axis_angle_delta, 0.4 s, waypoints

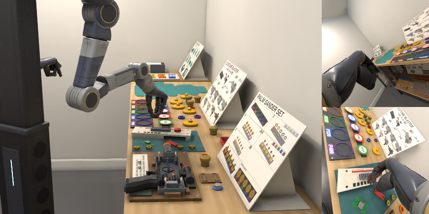R 407 -250 105, 0 0 -100, 96 -26 0, 14, tips 15 31 124, 24 60 125, 6 61 125, -11 43 56, -22 42 51. L 414 283 220, 62 -17 -77, -74 21 -64, 0, tips 21 -44 80, 17 -47 124, 6 -44 74, -10 -40 66, -22 -39 59. Base. Camera -1102 -1058 614, 86 44 -27, 46 -89 1

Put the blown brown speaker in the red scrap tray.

right position: 0.3 -1.7 0.4; rotation: 0.01 0.05 -1.00 1.0; gripper: 0.0; thumb: 0.0 1.1 -0.3; index: -0.1 -0.6 -0.2; middle: 0.0 -0.5 -0.2; ring: 0.0 0.0 0.0; little: 0.0 0.0 0.0
left position: 0.0 0.0 0.0; thumb: 0.0 0.0 0.1; index: -0.1 -0.1 0.1; middle: 0.0 0.0 0.0; ring: 0.0 0.0 0.0; little: 0.0 0.0 0.0
